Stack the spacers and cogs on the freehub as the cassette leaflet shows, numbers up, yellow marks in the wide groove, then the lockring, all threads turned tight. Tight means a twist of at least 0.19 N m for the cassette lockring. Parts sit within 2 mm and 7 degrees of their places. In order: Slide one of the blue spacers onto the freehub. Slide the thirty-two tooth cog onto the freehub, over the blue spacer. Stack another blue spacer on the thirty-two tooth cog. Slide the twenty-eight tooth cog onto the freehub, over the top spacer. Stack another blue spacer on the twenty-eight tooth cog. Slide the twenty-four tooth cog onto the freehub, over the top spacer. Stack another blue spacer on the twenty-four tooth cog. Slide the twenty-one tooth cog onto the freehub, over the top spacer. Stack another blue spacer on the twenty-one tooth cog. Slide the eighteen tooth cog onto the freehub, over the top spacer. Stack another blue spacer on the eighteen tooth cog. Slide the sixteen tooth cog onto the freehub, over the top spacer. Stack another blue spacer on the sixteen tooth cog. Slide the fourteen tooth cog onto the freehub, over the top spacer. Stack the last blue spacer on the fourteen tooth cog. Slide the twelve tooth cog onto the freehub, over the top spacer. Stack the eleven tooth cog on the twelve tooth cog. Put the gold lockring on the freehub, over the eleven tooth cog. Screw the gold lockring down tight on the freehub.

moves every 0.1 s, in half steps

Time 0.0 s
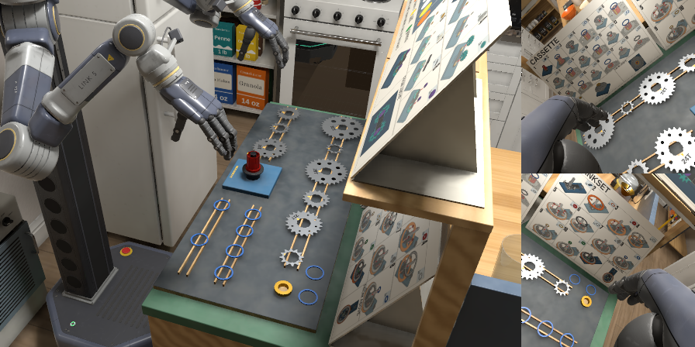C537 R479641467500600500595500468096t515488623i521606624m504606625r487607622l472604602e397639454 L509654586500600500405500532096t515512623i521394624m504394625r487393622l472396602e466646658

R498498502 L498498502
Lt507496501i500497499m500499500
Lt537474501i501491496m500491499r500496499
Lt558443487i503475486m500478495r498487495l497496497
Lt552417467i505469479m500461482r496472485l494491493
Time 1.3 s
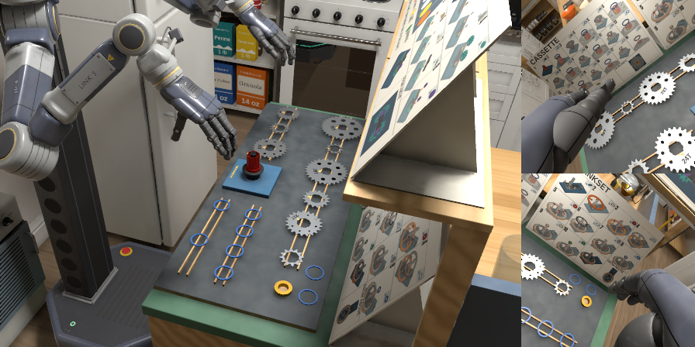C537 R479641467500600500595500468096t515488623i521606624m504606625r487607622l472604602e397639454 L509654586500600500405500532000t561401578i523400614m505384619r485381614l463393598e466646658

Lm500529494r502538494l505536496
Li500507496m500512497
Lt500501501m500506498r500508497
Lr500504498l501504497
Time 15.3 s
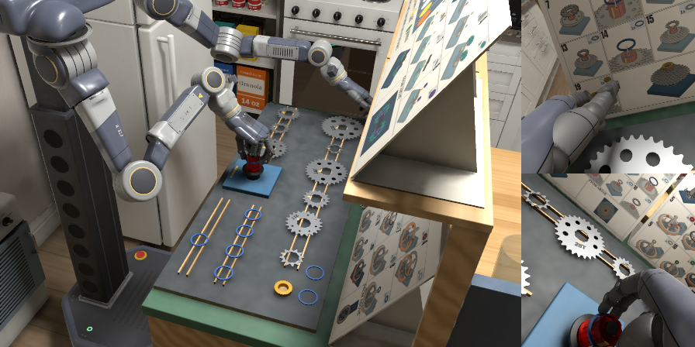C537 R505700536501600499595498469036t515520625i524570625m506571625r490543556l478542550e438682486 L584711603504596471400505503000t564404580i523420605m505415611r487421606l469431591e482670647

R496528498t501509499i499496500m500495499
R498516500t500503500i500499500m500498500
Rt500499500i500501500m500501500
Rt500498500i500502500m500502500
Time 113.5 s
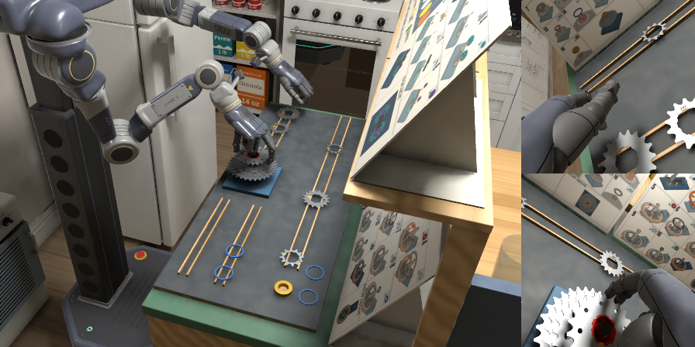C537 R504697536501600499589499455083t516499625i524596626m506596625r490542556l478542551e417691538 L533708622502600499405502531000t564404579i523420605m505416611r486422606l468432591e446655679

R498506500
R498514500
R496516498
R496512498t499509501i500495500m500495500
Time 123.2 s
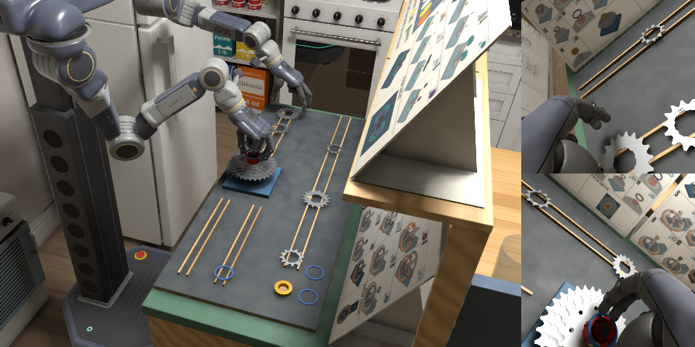C537 R504696536493600502595507469036t515520625i524571625m506571626r490543556l478542551e421689540 L533708621502600500405502531092t515507624i524399625m506400625r490460566l479461559e446655679

R496500499499500496500
R494500501497500492500
R494498501497500492500
R496500499497500492500
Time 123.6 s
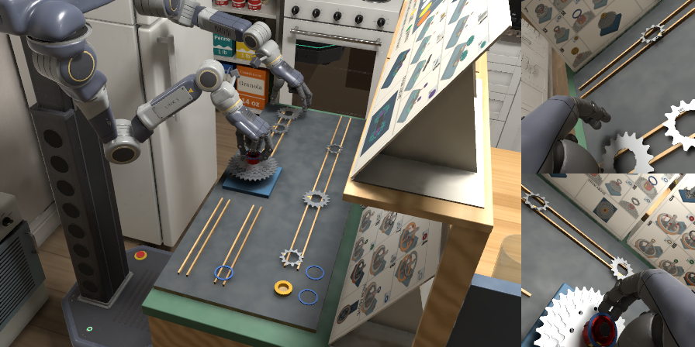C537 R504696536498600500595502469036t515521625i524571625m506571626r490543556l478542551e418690538 L533708621502600500405502531092t515507624i524399625m506400625r490460566l479461559e446655679

Rt502508498i499496499m500493497
R498500500499500496500
hold
Rt501509499
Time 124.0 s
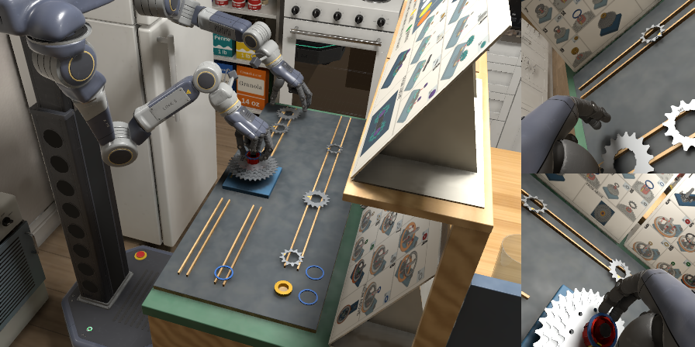C537 R504696536501600499595499469036t516520624i524571625m506570625r490543556l478542551e416691537 L533708621502600500405502531092t515507624i524399625m506400625r490460566l479461559e446655679

hold
R496498499
L498500500
R496504499 L498512502
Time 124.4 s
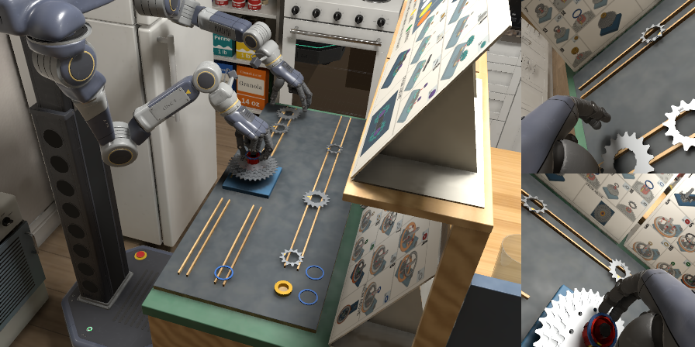C537 R504696536501600499595499469036t516520624i524571625m506571625r490543556l478542551e416691537 L533708621502600500405502531092t515507624i524399625m506400625r490460566l479461559e446655679

R498508500 L498524502500502502500t500497500i500503500m500503500
R498510500 L498526500t500494501i500502500m500502500r500500499
R496510499t500510498 L496522498t500498500i500503500m500502500r501500500
R496508499 L496514499i500501500r500500501
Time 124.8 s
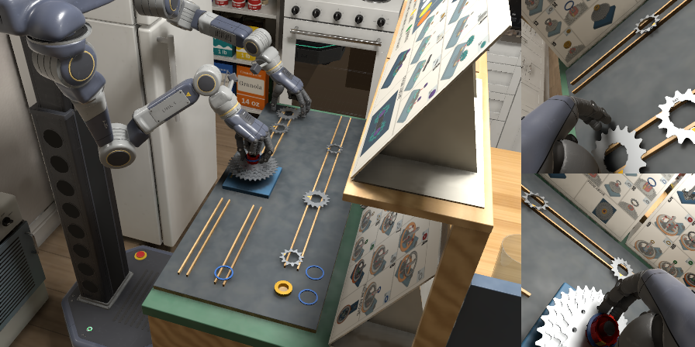C537 R504698536501600499595499469036t515520624i524571625m506571625r490543556l478542551e415692536 L533714621500600499405501532086t515503625i523402626m506402625r490460566l479461559e446657678

L498508500r500500501
R498502500t500510498
hold
hold
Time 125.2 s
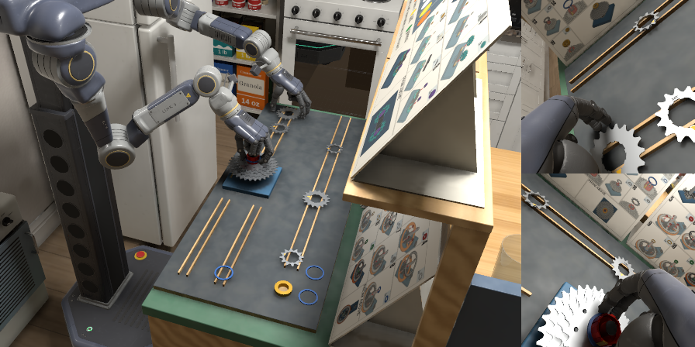C537 R504699536501600499595499469036t515520624i524571625m506571625r490543556l478542551e415692535 L533715621501600499405501532086t515504624i523403626m506402625r490460567l479461559e445658678

Rt501508499i500497500m500495499 Lt500495500i500504500m500504500
Rt500503500i500499500m500498500 Lt500494500m500505500
Rt500499500i500501500m500501500 Li500504500m500505500
Rt500498500i500502500m500502500 Lt500495500i500504500m500505500
Rt500497500i500504500m500503500 Lt500495500i500504500m500505500
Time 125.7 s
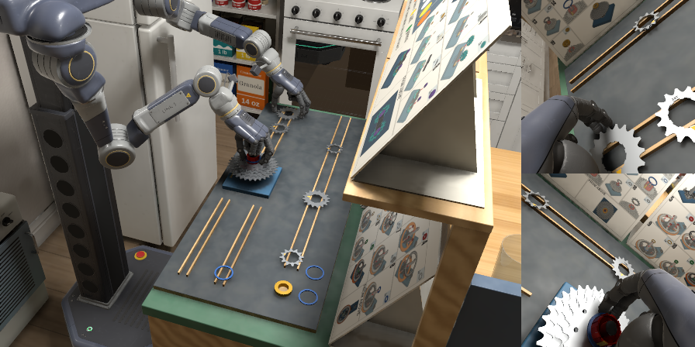C537 R504699537501600499595499469039t515519624i524572625m506572625r490543556l478542551e415692535 L533715621501600499405501532075t515498624i523408626m506408625r490460567l479461559e445658678

Rt500496500i500505500m500504500 Lt500495500i500504500m500505500
R496498498t500495500m500505500r500499502l500499504 Lt500498500i501500500m500501500
Ri500503500r500498506l500499503 Lt500494500i500502500m500502500r500500499l500500499
Rt500498500r500499504l501498506 Lt500489500i500504500m500504499r500500497l501500497
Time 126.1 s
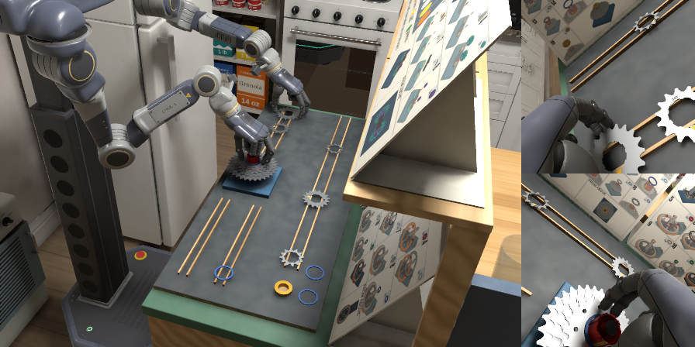C537 R504699536501600499595499469048t515514624i524577625m506578625r490542558l478541554e415692535 L533715621501600499405501532072t515497624i524409625m506409625r490460566l479461559e445658678

Rt500501500l500499503 Lt500487500i499505500m500505499
R498496498r500500502l500500503 L498496500m500506500r500500497
R498480498l500500502 L496484498t501487500i499507500m500507500r500500497l501500497
R497464496t500496500i500505500m500504500 L495472491t501487500r500500497
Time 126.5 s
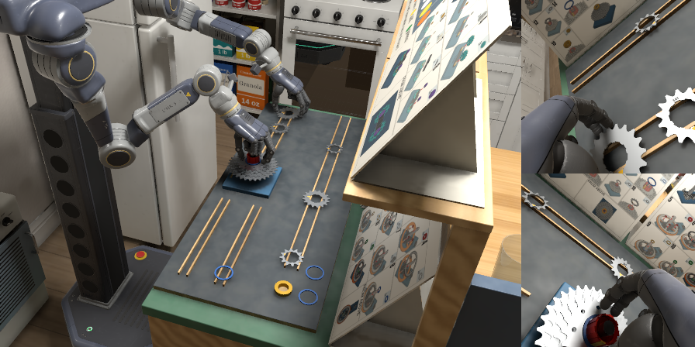C537 R504697536501600499595499469048t515515624i524578625m506578625r490541562l478540557e416692536 L533713621501600499405501532062t515489624i523412625m506413625r490460563l479461556e446657678

R493464479m500505500r500500502 L488470470t501489499i500507500m500507499r500500497
R489474456i500505500r500500502l501500501 L479470445t500491499i500507500m500507499r500500497l500500498
R486494434r500500502e497504490 L473470426t499503500i501501500m501500500r500500499l500500499
R488504448r500500502e493504489 L481482447t499499501i501505500m501504501r500500506l499500506
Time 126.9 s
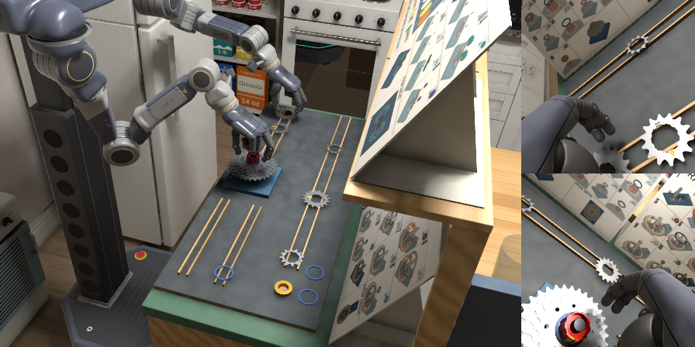C537 R503692528501600499595499469057t514511624i524583625m506583625r490541564l479540559e418691536 L529707611501600499405501532043t516478624i523420625m506421624r491460559l479461553e449660676

Re497502496 L490494481t499499501i501505500m500504501l500500506
Rr500499501 Lt500497500i500505500m500504500
Lt500496500i500505500m500505500
Rl500499501 Lt500496500i500505500m500505500
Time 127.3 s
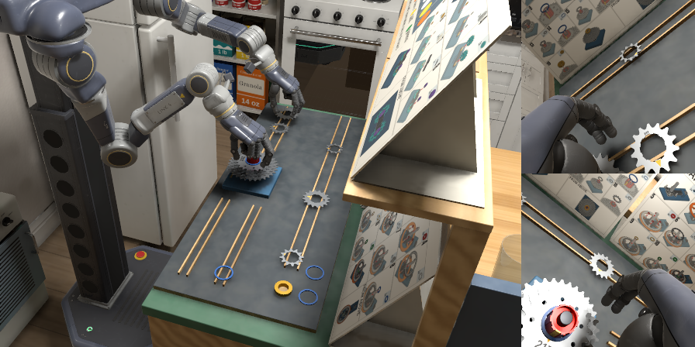C537 R502692526501600499595499469058t515511624i524583625m506583625r490540566l479540559e417691535 L528706608501600499405501532038t515478624i524425625m506424625r491460566l479461559e450660675

Lt500497500i500505500
Lt500497500i500505500m500505500
Lt500496500i500505500m500505500
Li500505500m500505500
